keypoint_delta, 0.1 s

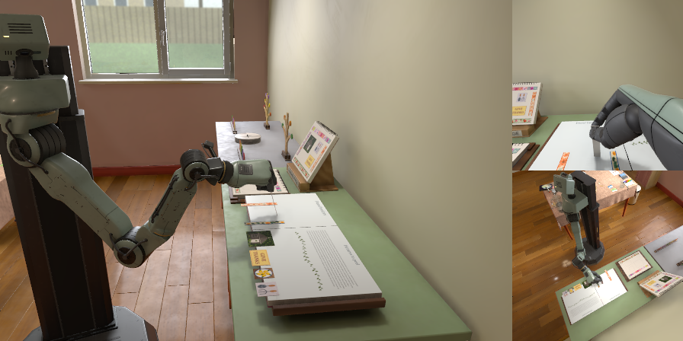R 40 427 1065, 38 69 62, 92 -34 -19, 0, tips 20 48 148, 22 63 150, 8 54 76, -14 52 68. Base. Camera 559, 0 34 94, 100 -1 0

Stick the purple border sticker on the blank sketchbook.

R501499500499500500499500500t500504499i501494497m500499501r500500500 B500500500
